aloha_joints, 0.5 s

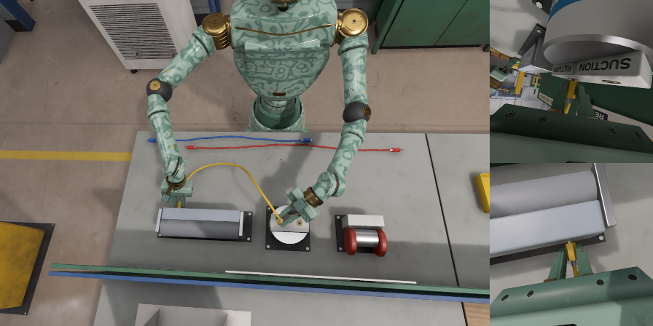R joints 90 45 -93 67 -130 68 -172, 676 -389 63, 43 -13 -89, 1 -99 14, 18. L joints 75 9 -51 46 -106 51 -59, 739 11 147, 50 -73 -47, 83 56 1, 18. Torso joints 289. Base. Camera 910 -28 1104, -37 -10 -92, -6 100 -8
[1.305, 0.165, -0.885, 0.811, -1.858, 0.897, -1.023, 0.17, 1.567, 0.786, -1.624, 1.164, -2.276, 1.195, -2.995, 0.17, 0.289, 0.000, 0.000, 0.000]

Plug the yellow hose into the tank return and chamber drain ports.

[1.305, 0.138, -0.890, 0.738, -1.840, 0.915, -1.073, 0.00, 1.562, 0.748, -1.612, 1.095, -2.272, 1.159, -3.011, 0.00, 0.288, 0.000, 0.000, 0.000]
